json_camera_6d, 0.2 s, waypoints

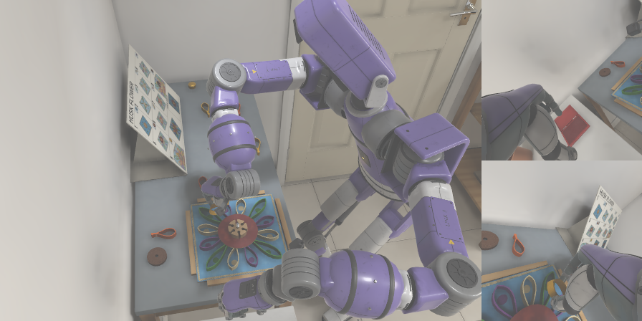R -72 135 1245, 4 63 77, -71 -52 47, 14, tips 15 27 124, 15 66 125, 6 44 63, -10 43 56. L 3 316 914, 0 68 73, 100 6 -5, 41, tips 15 -8 124, 15 -85 125, 6 -43 74, -10 -41 66. Base. Camera 1106, -1 -68 -74
{"right": {"position": [-0.072, 0.135, 1.245], "rotation": [-0.700, 0.571, -0.429, -0.713, -0.521, 0.470], "gripper": 0.014, "thumb": [0.015, 0.027, 0.124], "index": [0.015, 0.066, 0.125], "middle": [0.006, 0.044, 0.063], "ring": [-0.010, 0.043, 0.056]}, "left": {"position": [0.003, 0.316, 0.914], "rotation": [0.078, -0.728, 0.681, 0.997, 0.056, -0.054], "gripper": 0.041, "thumb": [0.015, -0.008, 0.124], "index": [0.015, -0.085, 0.125], "middle": [0.006, -0.043, 0.074], "ring": [-0.010, -0.041, 0.066]}, "base": [0.000, 0.000, 0.000]}

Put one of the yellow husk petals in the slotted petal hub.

{"right": {"position": [-0.060, 0.178, 1.212], "rotation": [-0.755, 0.513, -0.409, -0.655, -0.560, 0.507], "gripper": 0.000, "thumb": [0.016, 0.035, 0.122], "index": [0.017, 0.057, 0.123], "middle": [0.006, 0.044, 0.063], "ring": [-0.010, 0.043, 0.056]}, "left": {"position": [0.002, 0.315, 0.914], "rotation": [0.078, -0.728, 0.681, 0.997, 0.058, -0.053], "gripper": 0.041, "thumb": [0.015, -0.009, 0.124], "index": [0.015, -0.085, 0.125], "middle": [0.006, -0.043, 0.075], "ring": [-0.010, -0.040, 0.065]}, "base": [0.000, 0.000, 0.000]}
